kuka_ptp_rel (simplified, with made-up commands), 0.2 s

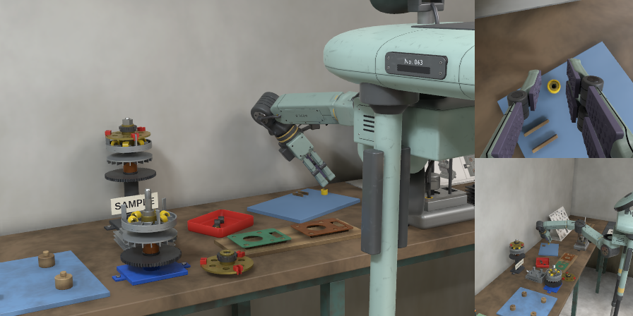R joints 43 104 -105 60 -104 104 119, 819 -304 864, -18 -60 -78, -95 30 -1, 28. Torso joints 586. Base. Camera -822 1003 1377, 83 -52 -21, -54 -84 -3

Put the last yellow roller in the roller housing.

PTP_REL {A1 0.00, A2 -0.73, A3 -0.33, A4 0.30, A5 -0.30, A6 -0.50, A7 0.66}
